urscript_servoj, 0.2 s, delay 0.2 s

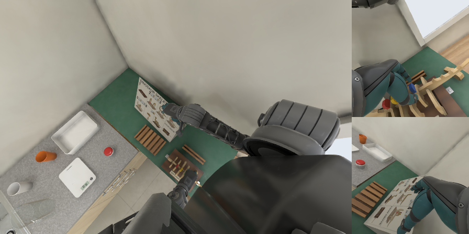R joints -27 10 -13 143 -8 -79 16, 343 -183 337, 0 0 -100, 100 0 0, 96, tips 15 -12 123, 21 106 124, 4 106 125, -13 107 122. L joints 43 31 -128 121 -8 -41 45, 64 -11 169, -1 -3 -100, -2 100 -3, 24, tips 15 -20 124, 15 -74 126, 6 -43 74, -10 -40 66. Torso joints 751. Base. Camera 193 -40 977, 20 -24 -95, -77 -64 0
servoj([-0.4717, 0.1745, -0.2338, 2.4930, -0.1373, -1.3743, 0.2856]) # right
rq_move(0) # right
set_thumb([0.015, -0.012, 0.123]) # right
set_index([0.021, 0.106, 0.124]) # right
set_middle([0.004, 0.106, 0.125]) # right
set_ring([-0.013, 0.107, 0.122]) # right
servoj([0.7577, 0.5331, -2.2415, 2.1145, -0.1476, -0.7234, 0.7892]) # left
rq_move(192) # left
set_thumb([0.015, -0.020, 0.124]) # left
set_index([0.015, -0.074, 0.126]) # left
set_middle([0.006, -0.043, 0.074]) # left
set_ring([-0.010, -0.040, 0.066]) # left
set_torso([0.751])
set_base([0.000, 0.000, 0.0000])

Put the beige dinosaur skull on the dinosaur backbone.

servoj([-0.4713, 0.1744, -0.2340, 2.4941, -0.1373, -1.3758, 0.2854]) # right
servoj([0.9088, 0.4861, -2.3027, 2.2354, 0.0019, -0.7388, 0.7109]) # left
rq_move(193) # left
set_thumb([0.015, -0.019, 0.124]) # left
